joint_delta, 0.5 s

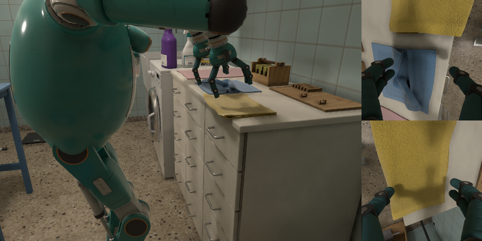R joints 79 49 -69 116 63 -87 83, 457 -98 937, 35 0 -94, 94 1 35, 102, tips 0 -60 146, 12 59 147, -12 59 147. L joints 78 50 -68 116 64 -87 82, 456 111 938, 34 1 -94, -94 0 -34, 101, tips 0 60 146, 12 -58 147, -12 -58 147. Torso joints 487. Base. Camera 107 -930 1133, 19 92 -34, 98 -21 -1

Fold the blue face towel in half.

R500499500499500500500501t500500500i500500500m500500500 L500500500500500501499501t500500500i500500500m500500500 B490581501
